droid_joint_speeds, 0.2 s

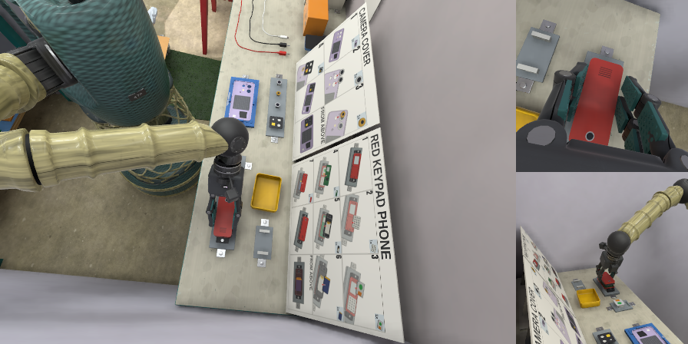R joints 127 18 62 107 90 88 125, 734 -18 66, 43 -41 -80, -69 -72 0, 47. Torso joints 423. Camera 864 -76 738, -24 29 -93, 62 78 8

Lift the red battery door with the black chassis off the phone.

[0.05, 0.01, 0.03, -0.02, 0.06, 0.03, -0.06, 0.67, 0.000]
